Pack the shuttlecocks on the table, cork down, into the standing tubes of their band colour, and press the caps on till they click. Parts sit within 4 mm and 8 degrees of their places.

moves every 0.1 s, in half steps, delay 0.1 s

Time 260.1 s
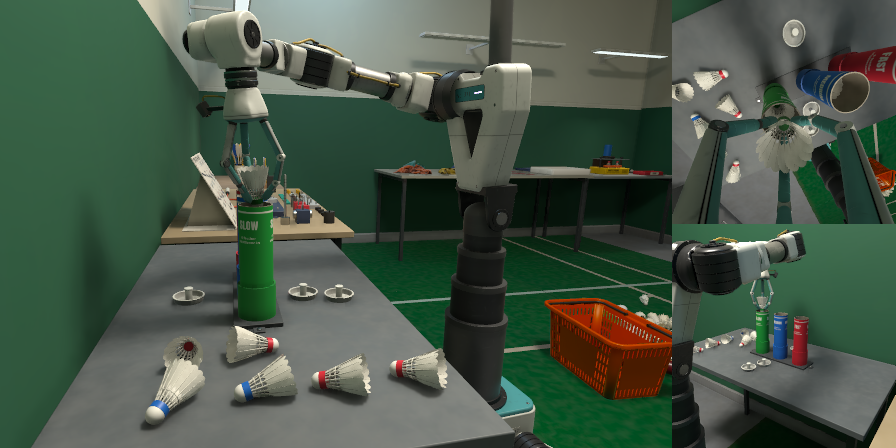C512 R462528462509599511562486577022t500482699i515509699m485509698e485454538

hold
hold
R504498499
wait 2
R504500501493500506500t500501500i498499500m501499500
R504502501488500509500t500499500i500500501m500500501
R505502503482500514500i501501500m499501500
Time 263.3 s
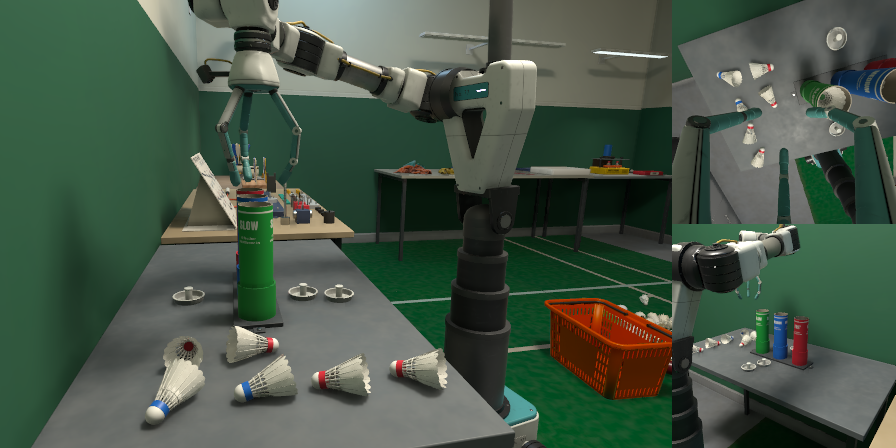C512 R468517429500600500552500586077t500455699i539522699m461522699e481447521

B525552568
B522546562
B518536551
B512524535
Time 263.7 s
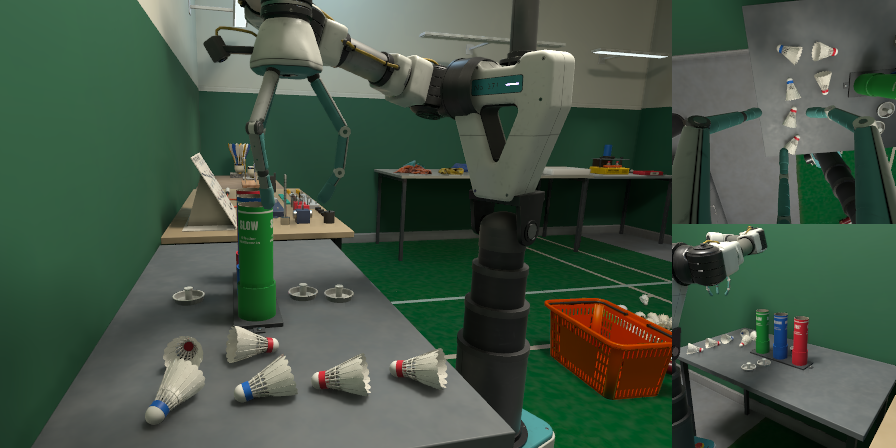C512 R488517381500600501535499594077t500455699i539522699m461522699e481447475

B506511517
hold
hold
hold
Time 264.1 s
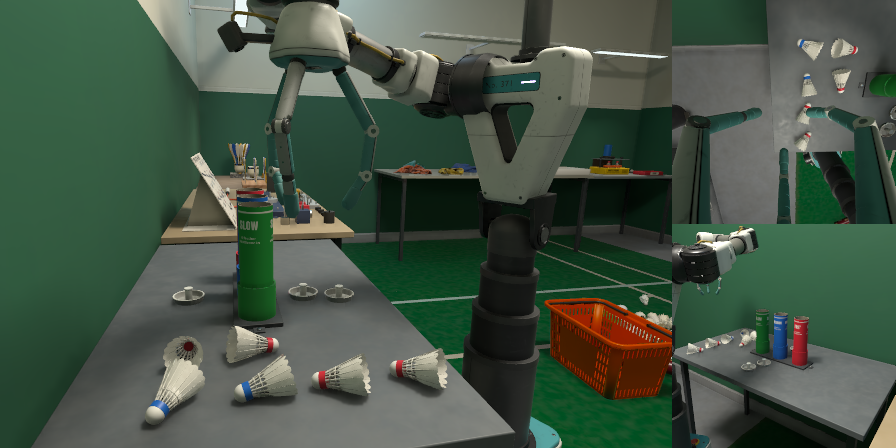C512 R492516372500600501530499595077t500455699i539522699m461522699e482447462

hold
hold
hold
hold
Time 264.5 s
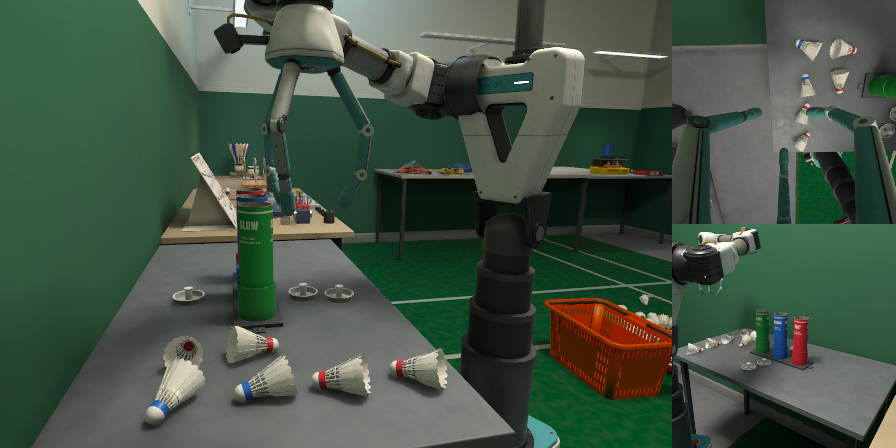C512 R492516373500600500530500595077t500455699i539522699m461522699e482447462

hold
hold
hold
R490514520495512505500
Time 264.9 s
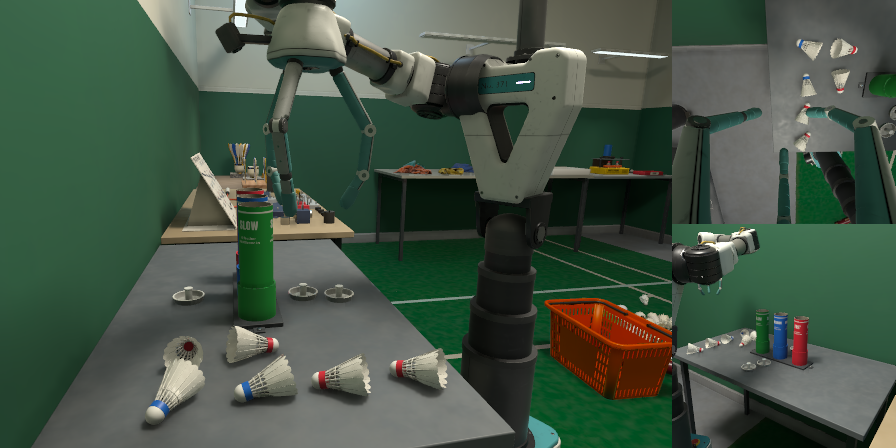C512 R492517373500600500530500595077t500455699i539522699m461522699e483447461

R478534539490524510500
R466554554486536513500
R463568559484542513500
R468580554483544516500
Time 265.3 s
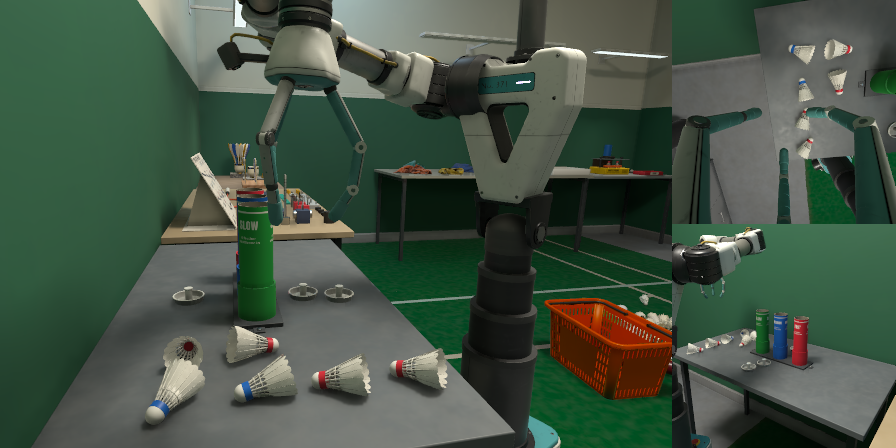C512 R488522378495600496542506591077t500455699i539522699m461522699e478447468

R475588546483544516500
R480594539483544516500
R483596534483546516500
R484598532483546516500
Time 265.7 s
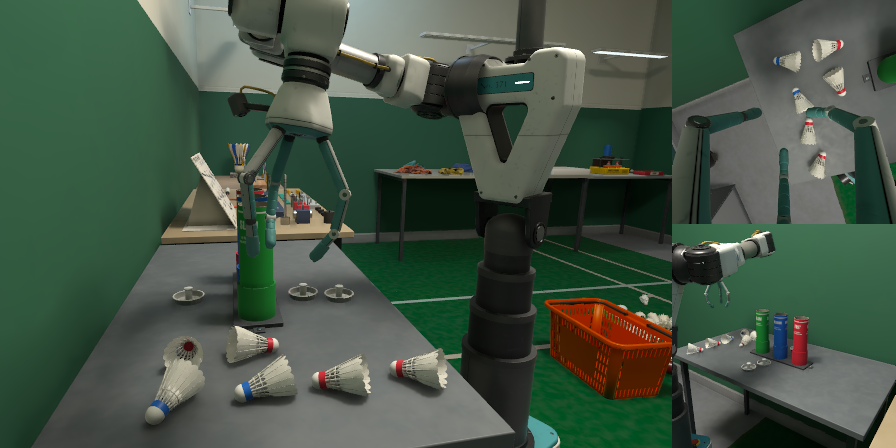C512 R483536385485598489561518577077t500455699i539522699m461522699e473450477

R488600529483546516500
R489600527483546516500
R489602525483544516500e497532495
R490602522483544516500e502536481
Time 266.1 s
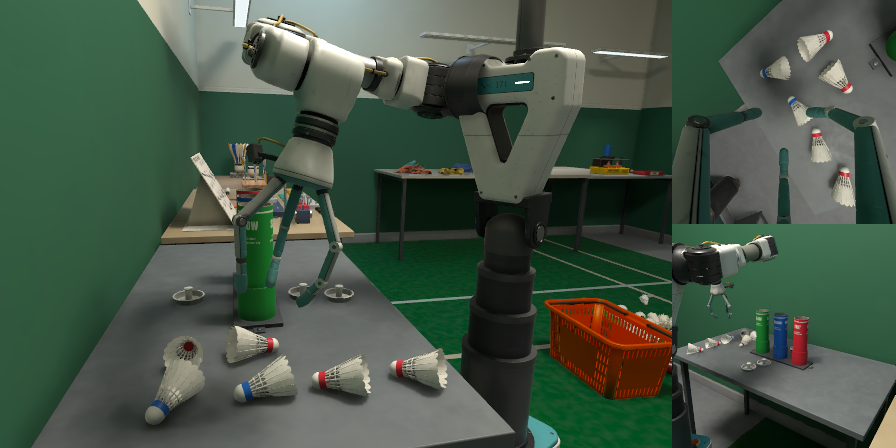C512 R479551389473595485576530558077t500455699i539522699m461522699e471455480

R494602520483544516500
R497596515485538515500
R498586511488530513500
R501558506493520508500
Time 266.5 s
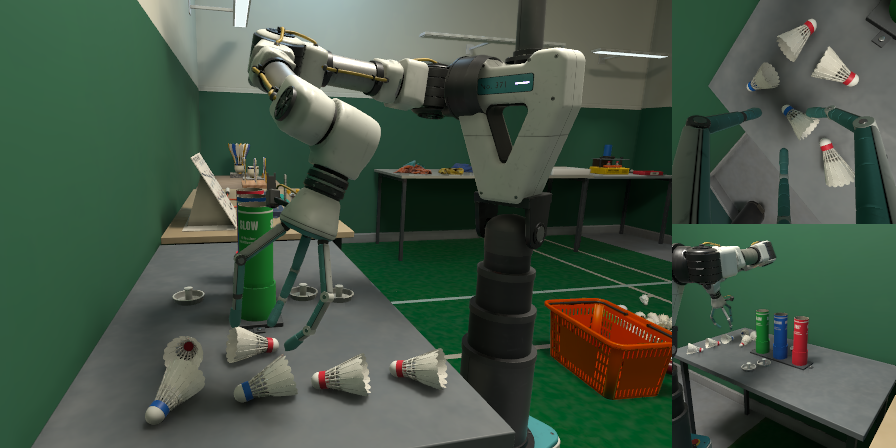C512 R477567392462591485583541537077t500455699i539522699m461522699e471460477

R503532504
hold
R502502500
hold
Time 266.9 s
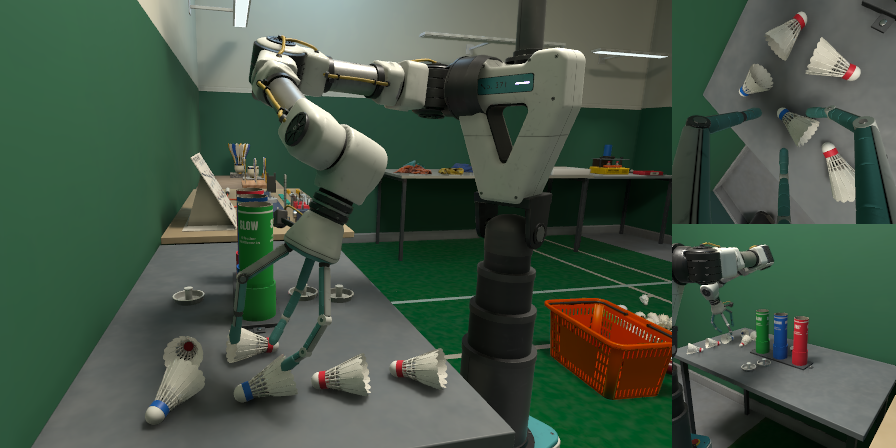C512 R477572392459590485584544531077t500455699i539522699m461522699e472465474

hold
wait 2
R502526500498498500500t500501500i498499500m502499500
R502554500t500506500i493496500m507496500
R502572500t500502500i498499500m502499500
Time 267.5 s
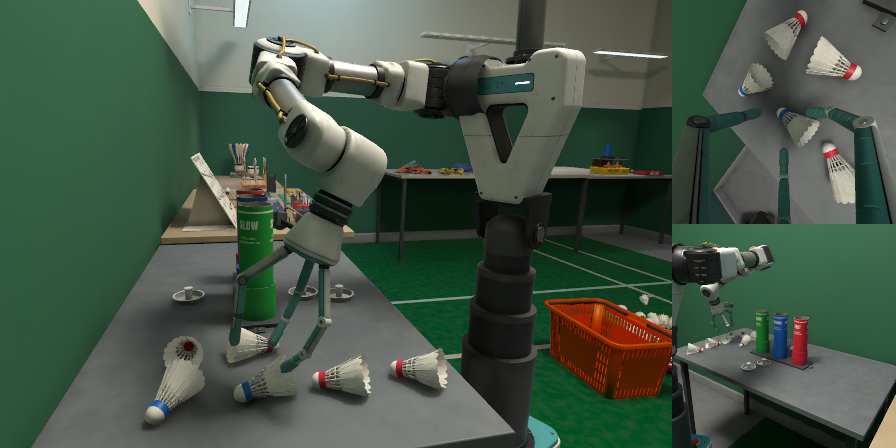C512 R477574392459590485584544531076t500455699i538522699m462522699e472465474

R500570498t500503500i496498500m503498500e506542489
R502552500t500499500i502501500m498501500
R502534500
hold
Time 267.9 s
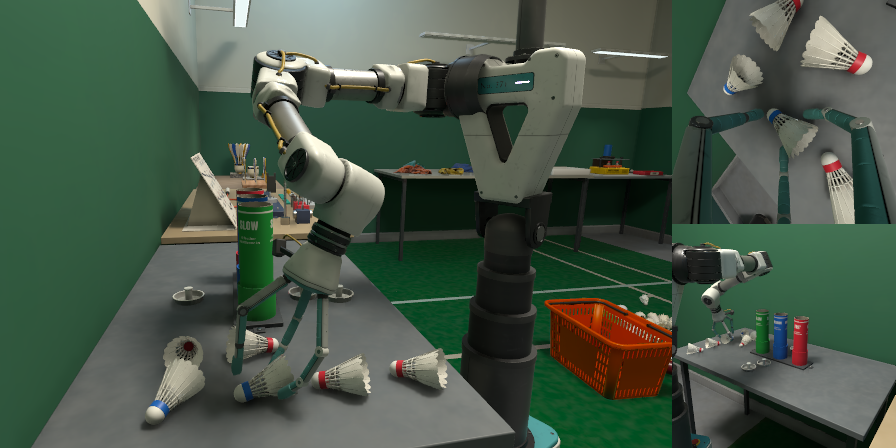C512 R477584392459590484584544531069t500458699i535520699m465520699e473472472

hold
hold
hold
Rt500503500i498499500m502499500
Rt500508500i493496500m507496500
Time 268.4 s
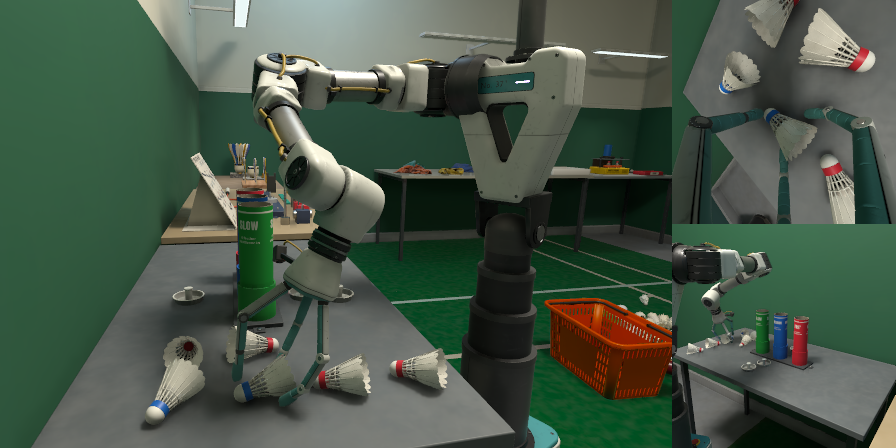C512 R477586392459590484584544531071t500458699i536521699m464521699e473473471

Rt500512500i490494500m510494500
Rt500512500i490494500m510494500
Rt500512500i490494500m510495500
Rt500512500i490494500m510495500
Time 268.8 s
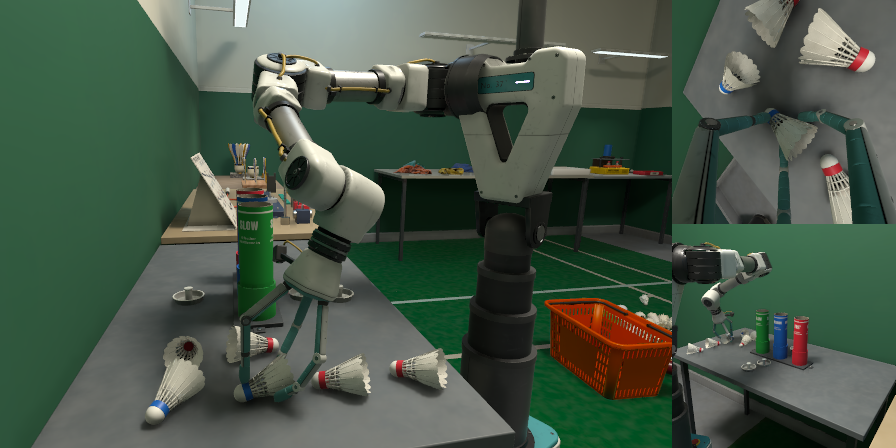C512 R477586392459590484584544531046t500471699i526515699m474515699e473473471

Rt500501500i499500500m501500500
Rt500502498i496498498m504498498
R502500502i495499498m504498498
R502484502t500506499i493496498m507496499
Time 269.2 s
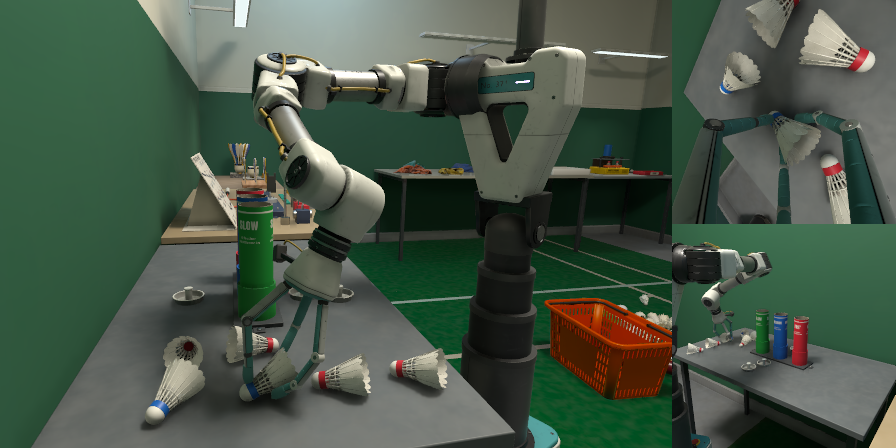C512 R477586392459590484584544531037t500476698i522512699m478512699e473473471

R503462504i494497499m506497499
R500430508502500498500m504498499
R497404517503500495500t500503500i496498500m503498500
R492380532506500489500t500503500m503498500e476428562
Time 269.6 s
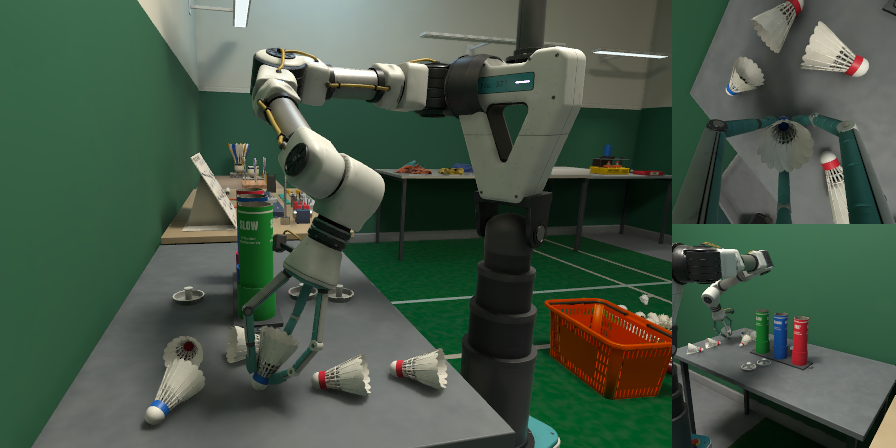C512 R477580393459590484584543531025t500481698i516509698m483510698e473470473

R489366547507500486500t500503500m504498500e474424579
R484360562507500482500t500504499i496498499m505497499e473422598
R483360573507500482500t500504499i496497499
R478364582508500480500i495497499
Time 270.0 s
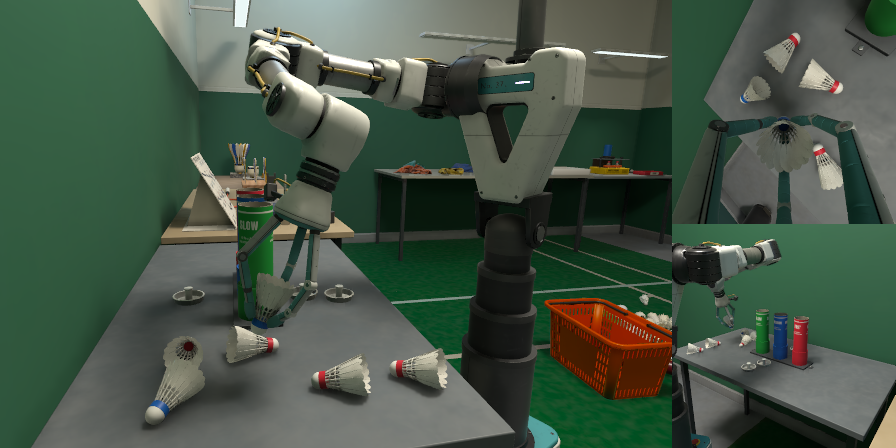C512 R475561400466593487587536533023t500482698i515509698m484509698e469459483

R480368588508500480500
R477374595508500480500
R476378601508500482500
R475384607508500482500
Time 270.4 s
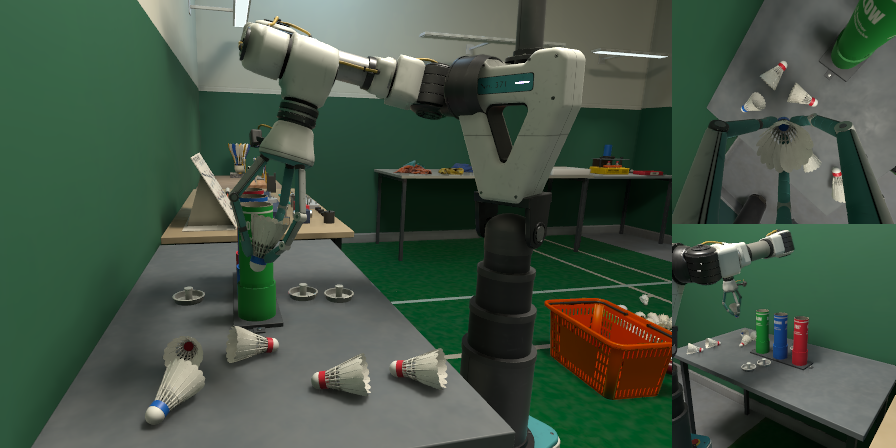C512 R472541414476597490590526534022t500482698i515508699m484509699e466450502

R474388612508500482500e506472627
R471398616508500480500
R470406623508500480500
R468418629508500480500
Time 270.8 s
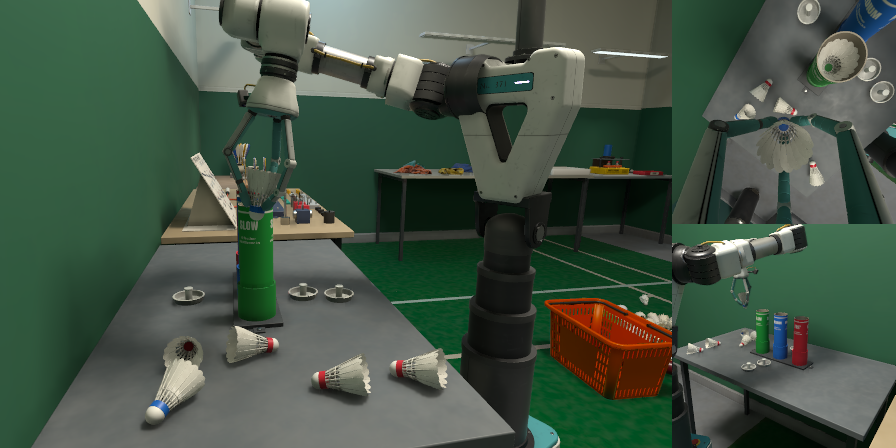C512 R468524432486599494593516535022t500482698i515508699m484509699e467445522

R467430636508500482500
R466446642508500482500
R465462646508500482500e533524620
R464484649508500482500
